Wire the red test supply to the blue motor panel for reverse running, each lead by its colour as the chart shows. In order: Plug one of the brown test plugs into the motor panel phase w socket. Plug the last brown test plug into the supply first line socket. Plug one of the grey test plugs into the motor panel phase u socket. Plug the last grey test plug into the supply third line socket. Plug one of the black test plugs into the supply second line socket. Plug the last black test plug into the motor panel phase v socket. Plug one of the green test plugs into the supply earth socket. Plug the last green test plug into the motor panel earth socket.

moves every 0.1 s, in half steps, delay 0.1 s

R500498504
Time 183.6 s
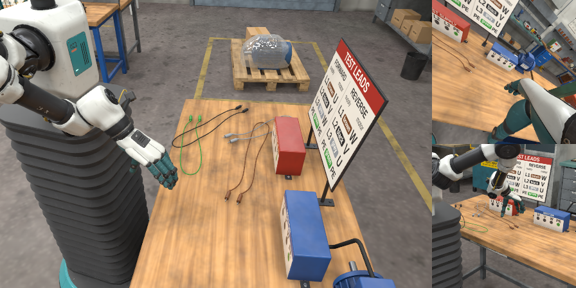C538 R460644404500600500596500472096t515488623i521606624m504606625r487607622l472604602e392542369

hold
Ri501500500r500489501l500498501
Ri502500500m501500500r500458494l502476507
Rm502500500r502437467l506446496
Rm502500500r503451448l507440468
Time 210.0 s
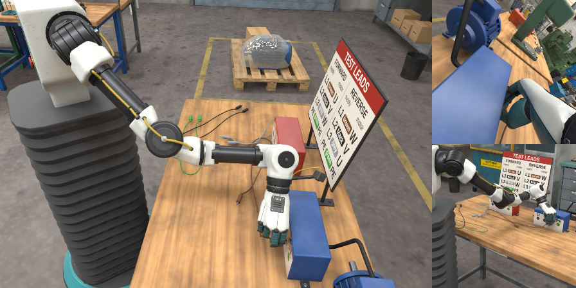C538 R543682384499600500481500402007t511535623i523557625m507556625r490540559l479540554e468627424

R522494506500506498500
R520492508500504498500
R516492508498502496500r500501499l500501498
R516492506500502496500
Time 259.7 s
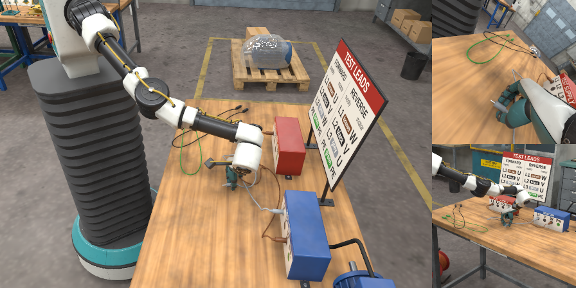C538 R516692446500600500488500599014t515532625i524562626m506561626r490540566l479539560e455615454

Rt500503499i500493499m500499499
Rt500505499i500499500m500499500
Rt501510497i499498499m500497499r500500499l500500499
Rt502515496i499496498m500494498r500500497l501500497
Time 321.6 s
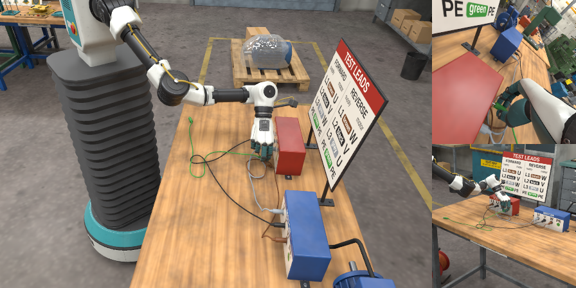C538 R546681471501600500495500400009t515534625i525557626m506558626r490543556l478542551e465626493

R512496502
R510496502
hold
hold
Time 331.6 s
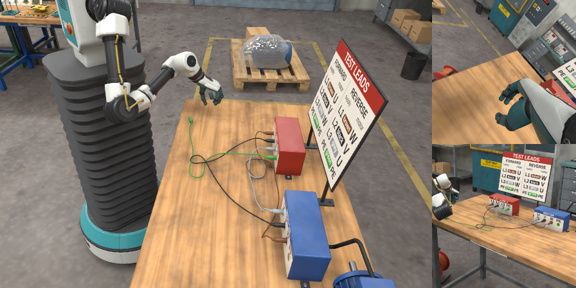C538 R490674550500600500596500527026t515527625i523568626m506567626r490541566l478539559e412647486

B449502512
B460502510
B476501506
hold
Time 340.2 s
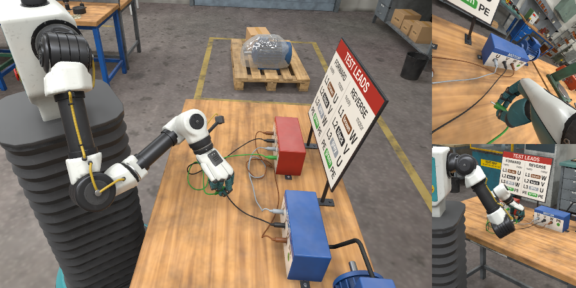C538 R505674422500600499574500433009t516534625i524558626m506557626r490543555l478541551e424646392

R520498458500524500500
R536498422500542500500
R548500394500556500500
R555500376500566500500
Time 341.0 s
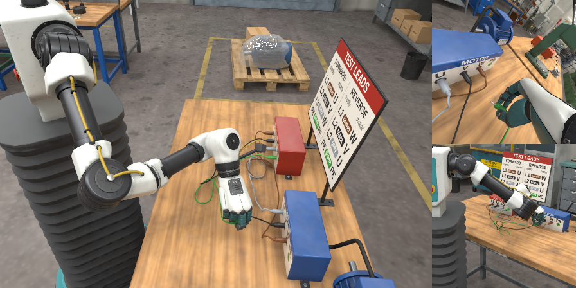C538 R520675388500600500522501402009t516534625i524558626m506557626r490543555l478541551e444620374

R568522416498546498500
R558532448498528500500
R546530476498514500500
R526520496
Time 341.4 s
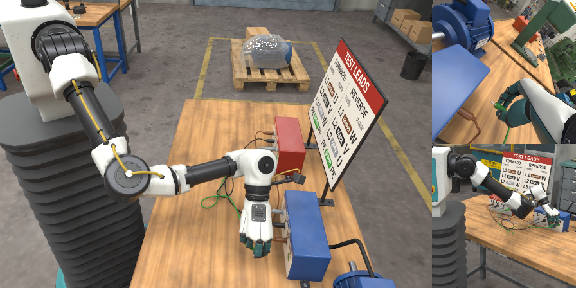C538 R532679372500600501494501400009t516534625i524558626m506557626r490543555l478541551e453629388

hold
hold
Rt501514496i499491497
hold
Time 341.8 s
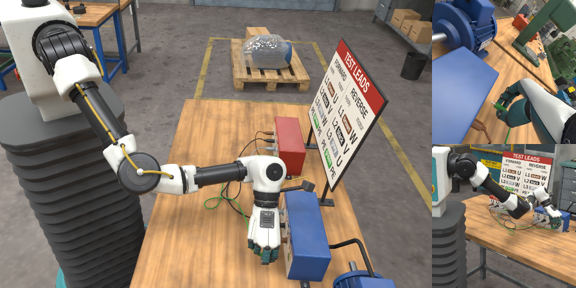C538 R535681372500600500494500400009t516534625i524558626m506557626r490543555l478541551e454631391

hold
hold
R498496500
hold
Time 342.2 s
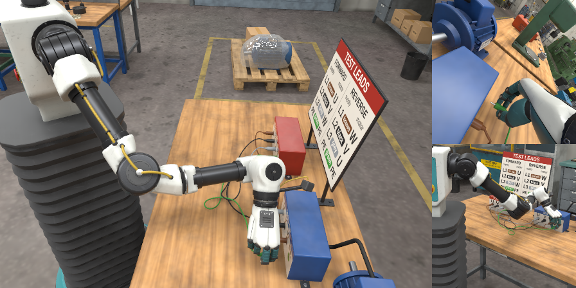C538 R535681372500600500494500400009t515533625i525556626m506557626r490543555l478541551e454631391

hold
hold
R506494500500498500500
R516494498500496500500
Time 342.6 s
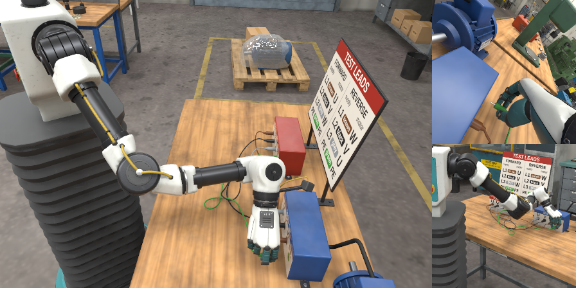C538 R535681371500600500494500400009t515533625i525556626m506557626r490543555l478541551e454630391

R524494498
R526496500
R522496502500498500500
R516496502
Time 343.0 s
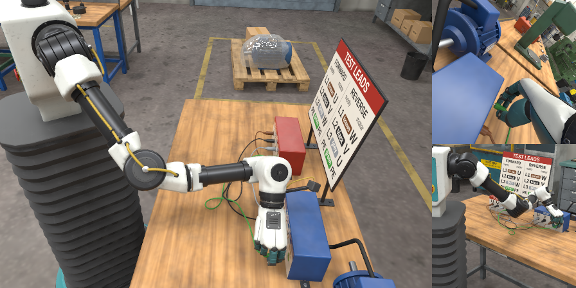C538 R540681371500600500496500400009t515533625i525556626m506557626r490543555l478541551e459631396

R512496502
R510494500
hold
hold
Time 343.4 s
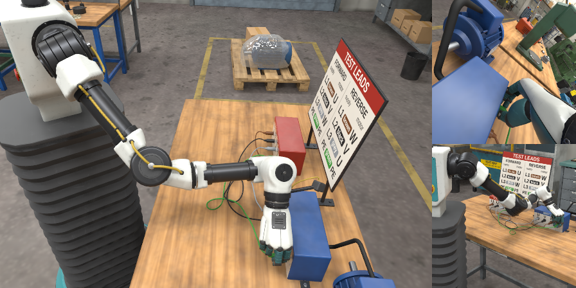C538 R542681371500600500496500400009t515533625i525556626m506557625r490543555l478541551e461630399

hold
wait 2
R504496504
R508496504
R510496504
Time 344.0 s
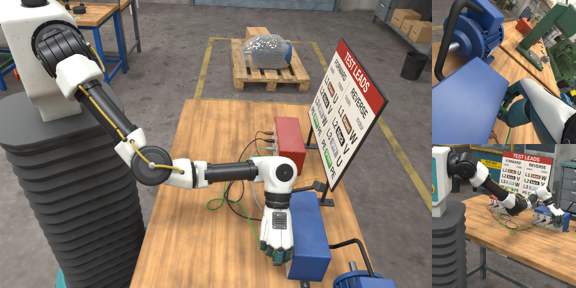C538 R542681371500600500496500400009t515533625i525557626m506557625r490543555l478541551e462630400

R510496504
hold
hold
hold
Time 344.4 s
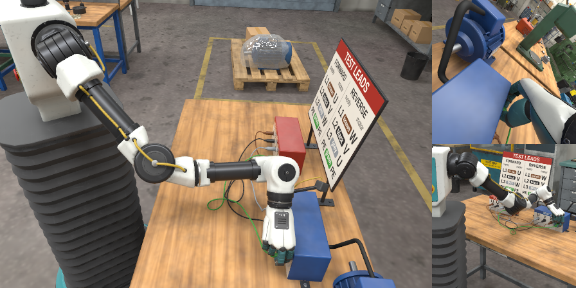C538 R543681371500600500496500400009t515533625i525557626m506557626r490543555l478541551e463630401

R498496502500500500500t502511497i498494498m500495498
R494496500t501504499i499498499m500498499
R490498502500502500500t500499500i500501500m500501500
R484500502500504500500t499497500i500503500m500503500
R480502504t499497500i500504500m500504500
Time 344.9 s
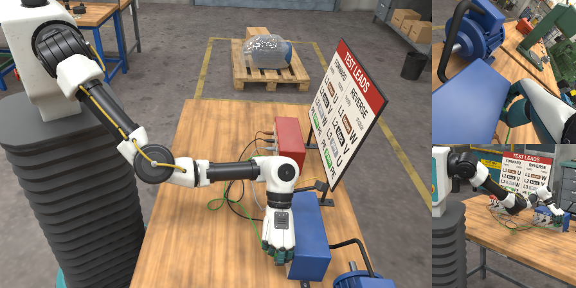C538 R543681371500600500496500400012t516532625i525558626m506558626r490543555l478541551e462630400

R478502504500504500500
Rt500500499i500503500r500498502l501499502
Rt500502500i500501500r500499504l500499503
Rt500502500r500498507l501498506
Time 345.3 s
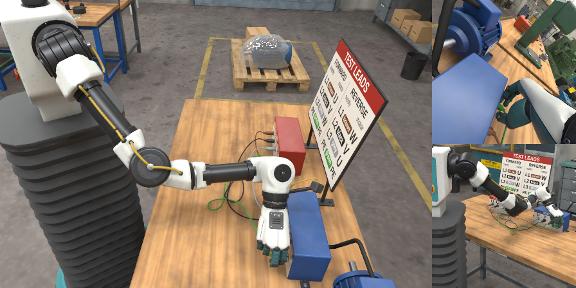C538 R540682372500600500493500400017t515530625i524562626m506562626r490541557l478541552e460631398

Rl500500504
Rl501500502
Rt500507499i499493499m500494499r500500504l501499504
hold
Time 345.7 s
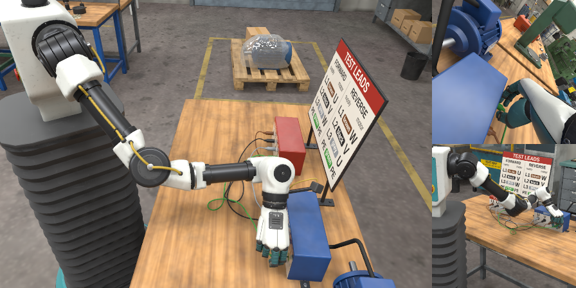C538 R540682372500600500493500400015t515531625i524562626m506561626r490540563l478540556e460631398

Ri500494500m500494500
Rt501500499i500499499m500495500
Rt501508498i499495498m500498499r500500499l500501499
Rt502516495i498493497m500496497r500500497l500500498
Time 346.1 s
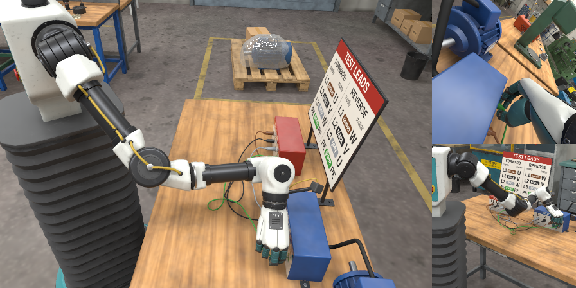C538 R540682371500600500493500400009t515532625i524558626m506555626r490540566l479539560e460631398

Rt502522493i498490497m500495496l501500497
Rm499493496r500500497l501500497
R500496502500504500500i498489496m499492496r500500497
R508496504500510500500r500500497l501500497
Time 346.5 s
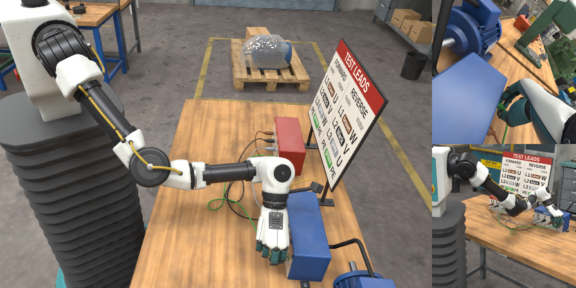C538 R540682372500600500493500400007t514536624i524559626m506556625r490540562l479539556e460631399

R514494506500514500500r500500497
R518494506500514498500
R520492506500514498500r500501497l500501498
R522494506500512498500
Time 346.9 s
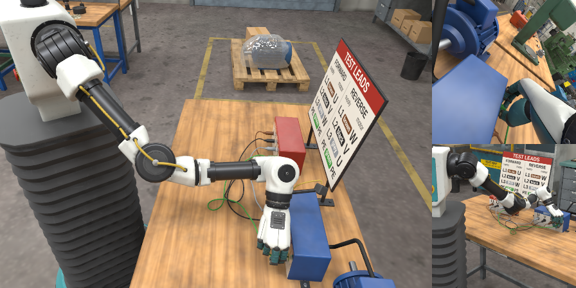C538 R541682372499600500485500401006t512536624i524558626m506557625r490540559l479539554e465630405

R522492508500510498500
R518494506498508498500r500501499l500501499
R518492506
R514492506500504498500
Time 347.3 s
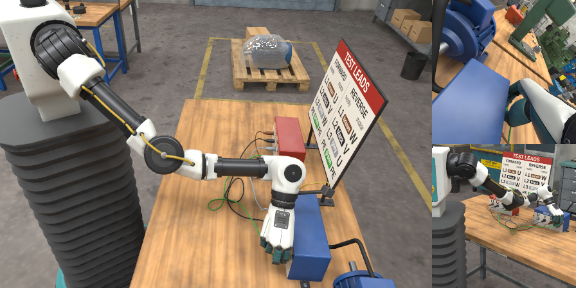C538 R543682372499600500478500403006t509537624i524558626m506558626r490541557l479541552e469628410

Rr499501499l500501499
R514490504
R510490502500496496500
R502492502498488496500
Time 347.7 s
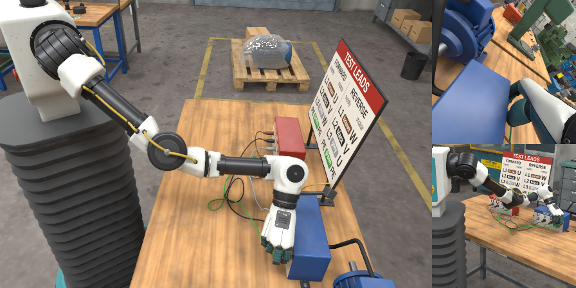C538 R543682372498600501476500403006t509537624i524558626m506558626r490542556l478542551e470627410

R496494502498484496500
R490494502500482498500
R490494502500486500500
hold
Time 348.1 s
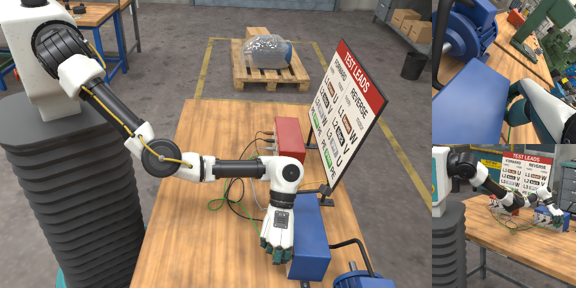C538 R543682372500600500485500401006t511537624i525559626m506557626r490542556l478542551e464630404

hold
hold
R494494502t505515495i498491497m500493497r500501500l500500501
R492492502t503501499i499502499m500504499r500499502l501498502
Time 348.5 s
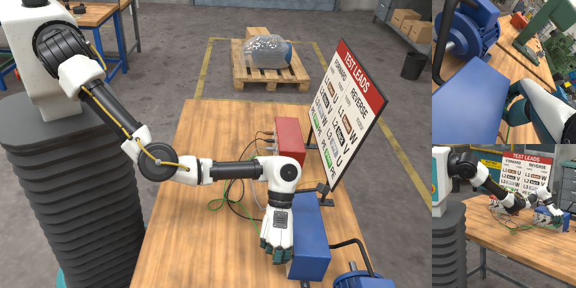C538 R543682372499600500487500401007t512537624i525559626m506557625r490542556l478542551e464630403

R488482502t503485501i500512500m500512500r500499505l501497505
R484468502500498500500t502479501i500513500m500518500r500498508l501498507
R480442504494492500500t501481500i499516500m500516500r500499507
R472426508486484500500t500491500i499509500m500509500
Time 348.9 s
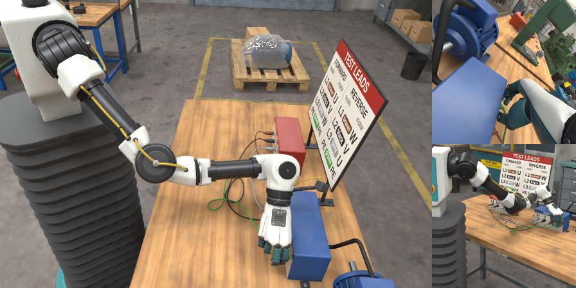C538 R541678372499600500488500401036t515521625i525571626m507572625r490540563l479539557e461630399

R466424522472466500500r500500502l500500502
R458434536462452500500l500500501
R442446552456444496500
R424450562456446492500
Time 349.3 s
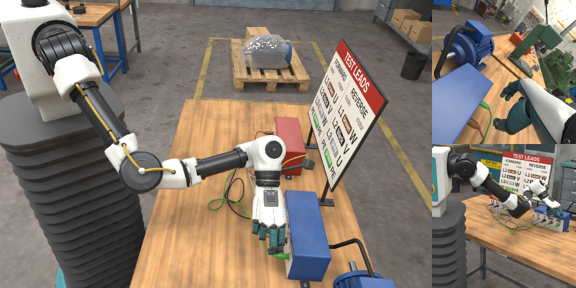C538 R535666376502598481510481402047t515515625i524578626m506578625r490540566l479539560e450631388

R410458566460452490500
R410464564466458490500
R428474550476470492500
R450482536486480494500
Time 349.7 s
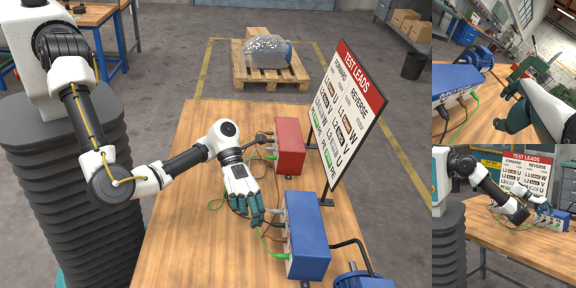C538 R520658387517590460536457417047t515515625i524578626m506578625r490540566l479539560e435634381

R476490520
R492496510496496500500
R500498504
hold
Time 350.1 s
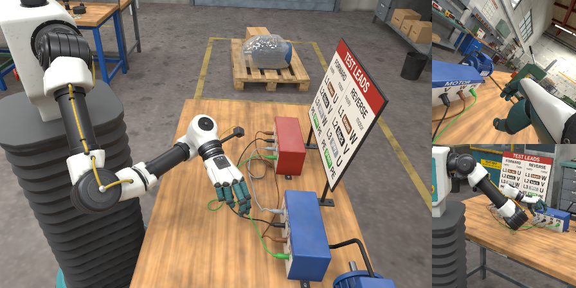C538 R515656389521588457540452422047t515515625i524578626m506578625r490540566l479539560e432635381

hold
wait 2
R500498504
hold
R502498504
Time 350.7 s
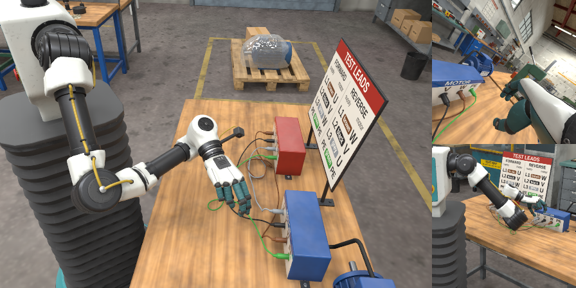C538 R515656390521588457540452422047t515515625i524578626m506578625r490540566l479539560e432635381

hold
hold
hold
hold
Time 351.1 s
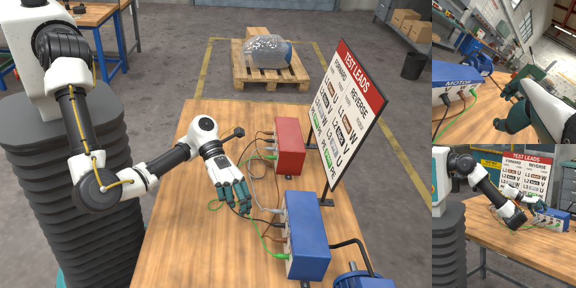C538 R516656390521588457540452422047t515515625i524578626m506578625r490540566l479539560e432635381

hold
hold
hold
hold
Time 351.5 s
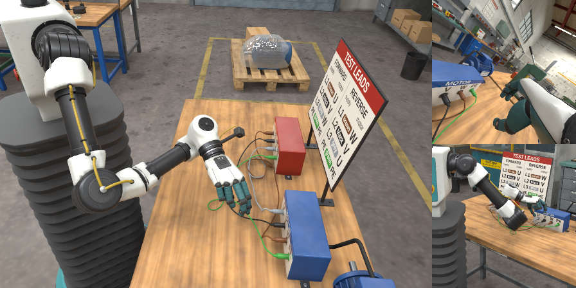C538 R516656390521588457540452422047t515515625i524578626m506578625r490540566l479539560e432635381

hold
hold
hold
hold
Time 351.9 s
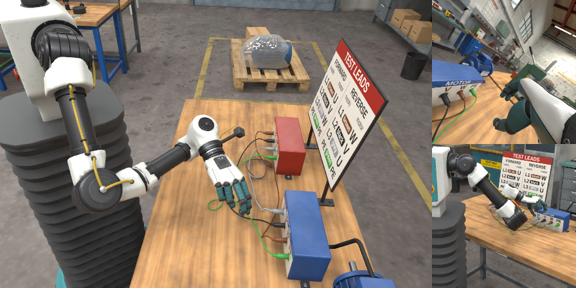C538 R516656390521588457540452422047t515515625i524578626m506578625r490540566l479539560e432635381

done
